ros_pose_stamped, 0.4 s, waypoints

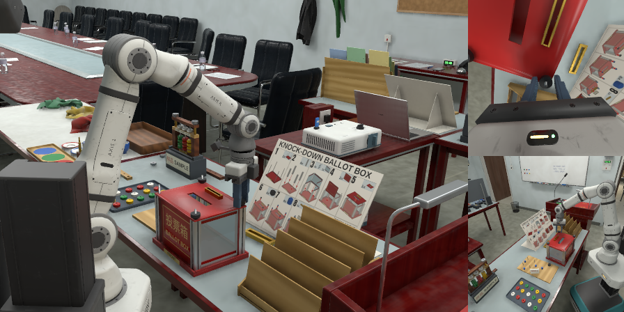R 331 -351 181, 0 0 -100, 89 -46 0, 33. Base. Camera -964 -350 755, 95 1 -32, 2 -100 2
pose: {position: {x: 0.3309, y: -0.3511, z: 0.1806}, orientation: {x: -0.854, y: -0.520, z: -0.003, w: 0.001}}
gripper: {position: 0.0331}
base: {forward: 0.0000, left: 0.0000, turn_left: 0.000}

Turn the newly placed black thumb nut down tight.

pose: {position: {x: 0.3309, y: -0.3511, z: 0.1810}, orientation: {x: -0.566, y: -0.825, z: -0.001, w: 0.001}}
base: {forward: 0.0001, left: 0.0000, turn_left: 0.000}
